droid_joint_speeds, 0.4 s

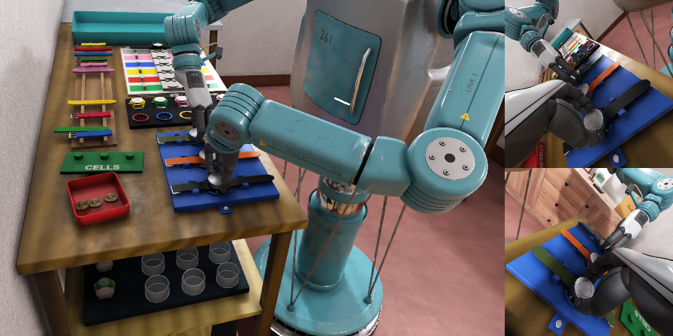R joints 49 48 -60 115 73 -60 -25, 399 -120 837, 0 -1 -100, 18 98 -1, 37, tips 15 22 124, 24 73 125, 6 74 124. L joints 59 31 -65 95 85 -68 -49, 436 57 836, 1 0 -100, 18 98 0, 37, tips 16 -21 124, 23 -73 125, 6 -73 124. Torso joints 287. Base. Camera 735 593 1297, -47 -67 -57, -86 51 11

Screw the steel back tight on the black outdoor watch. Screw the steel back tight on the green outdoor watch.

[-0.58, -0.17, 0.31, 0.54, -1.61, -0.48, 2.07, 0.76, -0.005, -0.034, 0.010, 0.003, 0.019, 0.005, 0.000, 0.017, 0.005, 0.31, -0.51, -0.18, -0.83, 0.41, -0.89, -1.61, 0.76, -0.002, 0.036, 0.010, 0.003, -0.021, 0.005, 0.000, -0.018, 0.005, 0.002, 0.000, 0.000, 0.000]
